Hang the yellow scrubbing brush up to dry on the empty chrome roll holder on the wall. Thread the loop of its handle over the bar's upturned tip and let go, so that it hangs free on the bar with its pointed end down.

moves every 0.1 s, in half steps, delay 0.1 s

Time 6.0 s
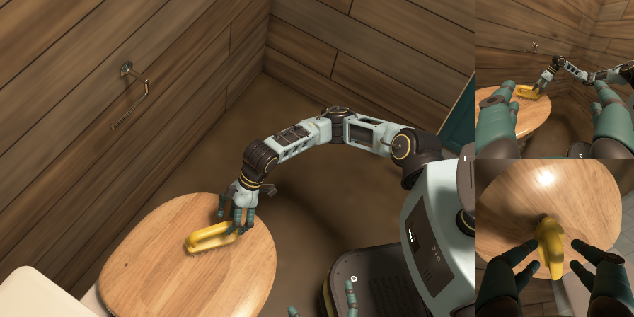C558 R515862426470587461535472410047t519468631i519532631m481532631r481468631e588838491 L561807356464507593590478537112t519566631i519434631m481434631r481566631e633859303

hold
hold
R501500498t500505500i500495500m500495500r500505500
hold
Rt500501500
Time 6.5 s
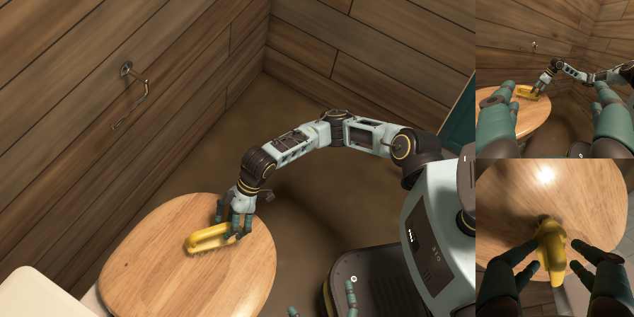C558 R514864425470587461535472410044t519470631i519530631m481530631r481470631e588839491 L561807356464507593590478537112t519566631i519434631m481434631r481566631e633859303

Rt500498500i500495500m500495500r500505500
Ri500495500m500495500r500505500
hold
Ri500496500m500495500r500504500
Ri500496500m500501500r500504500
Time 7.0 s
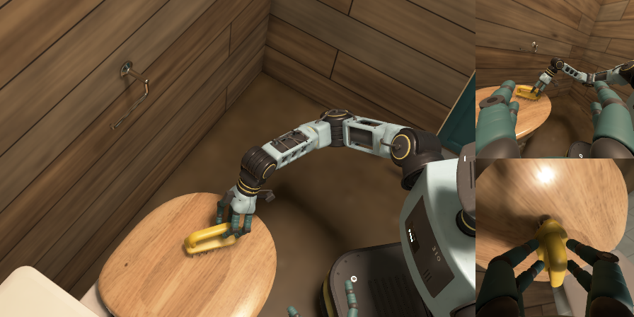C558 R514864425469587461535472410037t519469631i519523631m481524631r481477631e588839491 L561807356464507593590478537112t519566631i519434631m481434631r481566631e633859303

Ri500496500m500501500r500504500
Ri500496500r500504500
Ri500496500r500504500
Ri500501500r500504500
Ri500501500r500504500
Rr500504500
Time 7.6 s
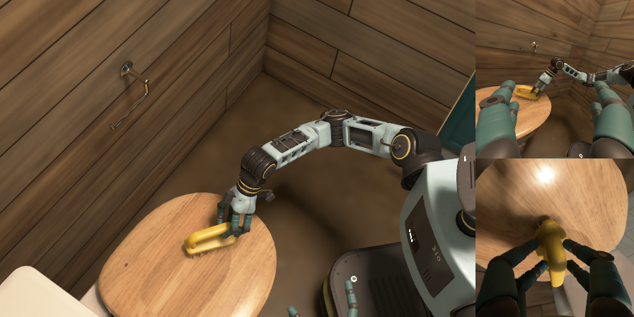C558 R514864425469587461535472410035t519469631i519520631m481525631r481483631e588839491 L561807356464507593590478537112t519566631i519434631m481434631r481566631e633859303

Rr500504500
Rr500501500
Rt500506499i500492498m500492498r500506498
Rt500511498i500485495m500484496r500512495
Rt500515496i500480492m500479493r500517492
Ri500482493m500481494
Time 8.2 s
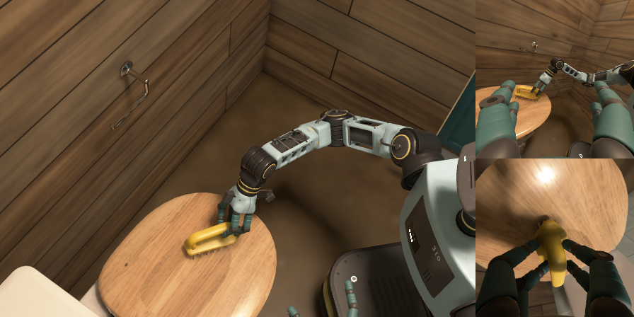C558 R514864425469587462535473410029t519472631i519517630m481522631r481488630e588839491 L561807356464507593590478537112t519566631i519434631m481434631r481566631e633859303

Rm500483494r500517492
Rt500507498m500483494
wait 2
R502478501
R502458501499502504500
R499432502501510516500
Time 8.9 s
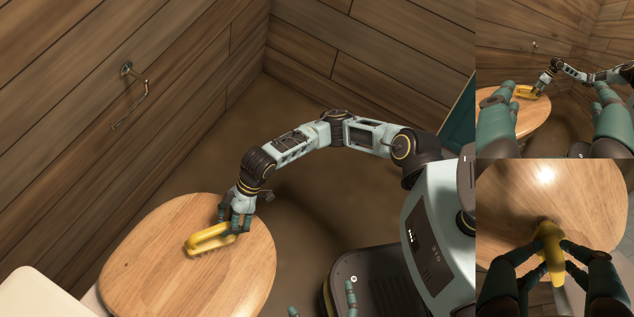C558 R514863425469587461535472410022t519476630i519514629m481521630r481488630e588838491 L561807356464507593590478537112t519566631i519434631m481434631r481566631e633859303

R493418502503518527500
R480412503504524535500
R466416505503526540500
R448428509503528542500
R436442512503528542500
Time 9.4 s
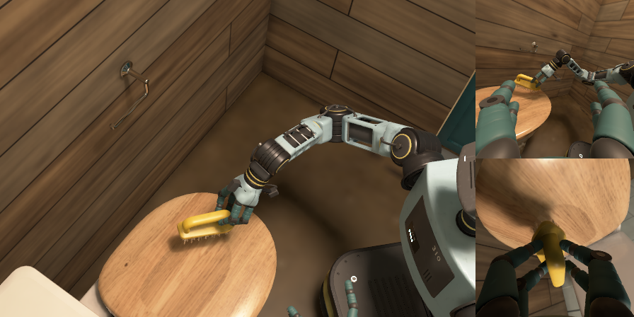C558 R509846426447579469526481405022t519476630i519514629m481521630r481488630e586836492 L561807356464507593590478537112t519566631i519434631m481434631r481566631e633859303

R424458516505528544500e487512478
R416470515505528544500
R414480516504528545500
R413482517504528545500
R413486517504528545500
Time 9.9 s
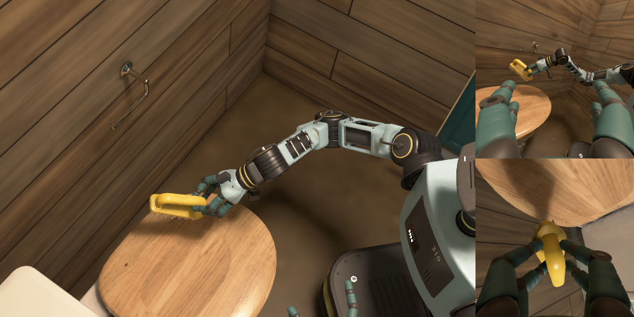C558 R491838429420558486510490401022t519476630i519514629m481521630r481488630e583838486 L561807356464507593590478537112t519566631i519434631m481434631r481566631e633859303

R410486518505530544500
R410488518505530544500
R411488519505528544500
R413490523505528544500
R414490529505528544500
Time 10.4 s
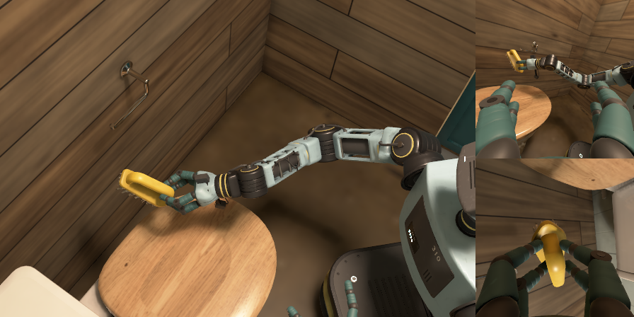C558 R471834434405530506491493401022t519476630i519514629m481521630r481488630e578842476 L561807356464507593590478537112t519566631i519434631m481434631r481566631e633859302

R416494533505528544500
R417496535507528545500
R419500539505528544500
R421502543506528542500
R426504542505524536500
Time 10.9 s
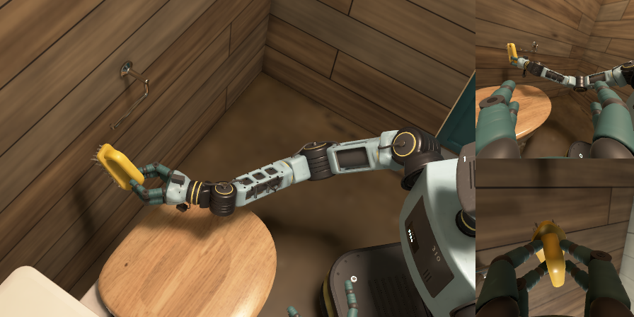C558 R452832443404498528473490404022t519476629i519514629m481521630r481488630e571841460 L561807356464507593590478537112t519566631i519434631m481434631r481566631e633859303

R433506543504518528500
R444502538503510517500
R458500533
R476500522
hold
